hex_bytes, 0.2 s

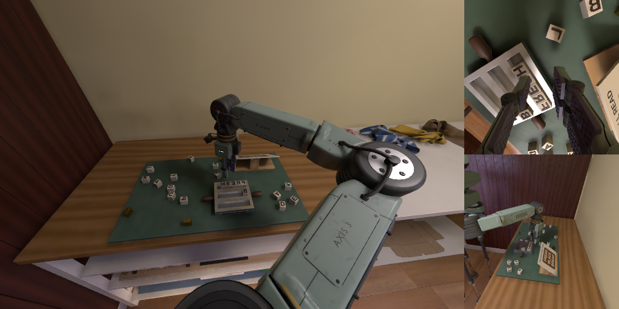R -17 417 431, 0 100 0, 40 0 92, 31. Base. Camera 514, 0 62 79, 100 0 0

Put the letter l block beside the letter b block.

9848788B97F77FEA53BD8800800800
